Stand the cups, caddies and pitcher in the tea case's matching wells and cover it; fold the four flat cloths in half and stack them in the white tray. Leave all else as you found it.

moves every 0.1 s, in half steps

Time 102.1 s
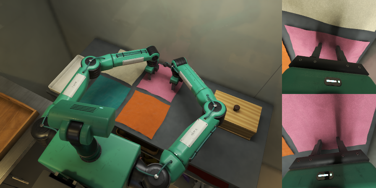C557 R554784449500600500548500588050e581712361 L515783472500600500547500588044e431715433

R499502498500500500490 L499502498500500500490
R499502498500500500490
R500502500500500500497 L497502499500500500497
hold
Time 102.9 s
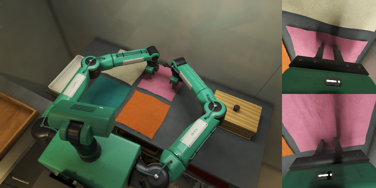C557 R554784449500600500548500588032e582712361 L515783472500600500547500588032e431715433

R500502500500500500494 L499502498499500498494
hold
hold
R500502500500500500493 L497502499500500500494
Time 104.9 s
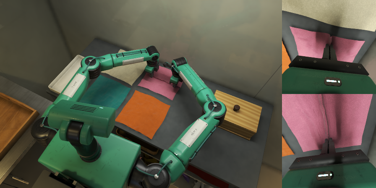C557 R554784449500600500548500588002e581712362 L515783472500600500547500588002e431715433

R499496498 L496496498
R498486497 L495488496
R497474495 L497474495
R496464493 L496464493
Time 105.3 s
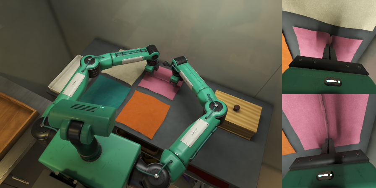C557 R554780449500600500548500588002e582711361 L515779471500600500547500588002e430714433

R496456493 L495456491
R496452493 L495452491e500474500
R497450490 L494452494e502470499
R497450490 L496450493
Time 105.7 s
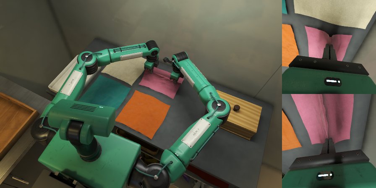C557 R553770448500600500548500588002e583706360 L514769470500600500547500588002e428707434

R495452491 L495450491
R496450493 L493450492
R495450491 L493452492
R495450491e496472500 L495448491
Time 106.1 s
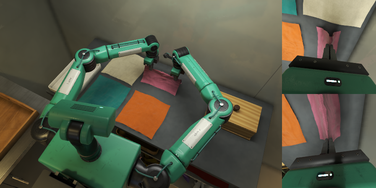C557 R552759446500600500548500588002e584701358 L513759468500600500547500588002e427702434

R495450491 L495450491
R495450491 L494452494
R495450491 L493452492
R496450493 L495450491e504476495
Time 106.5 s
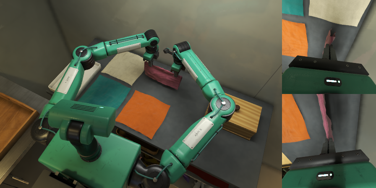C557 R552748445500600500548500588002e584695357 L513748467500600500547500588002e426697434

R496456493 L496454493e508472493
R496462493 L496462493e506480494
R497474495 L495474496e505492497
R498484497 L496484498e506500499
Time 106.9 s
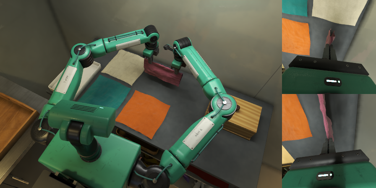C557 R551742444500600500548500588002e584691356 L512741466500600500547500588002e425692433

hold
R499496498
hold
hold
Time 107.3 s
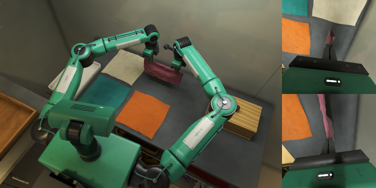C557 R551741444500600500548500588002e583691356 L512740466500600500547500588002e425692433

hold
hold
hold
hold
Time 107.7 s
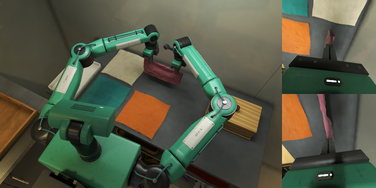C557 R551741444500600500548500588002e583691356 L512740466500600500547500588002e425692433

hold
hold
hold
hold
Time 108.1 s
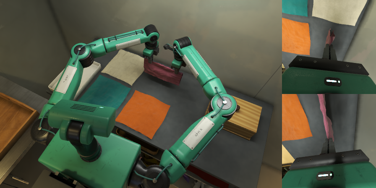C557 R551741444500600500548500588002e583691356 L512740466500600500547500588002e425692433

hold
B501505506
B504517519
B507532535
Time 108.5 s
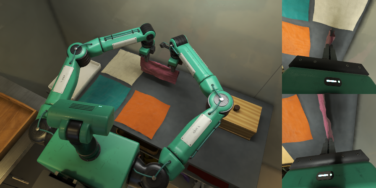C557 R543741450499600500544500590002e579691362 L503740470499600500544500590002e419692434

B509544548
B510550555
B510549554
B509543548
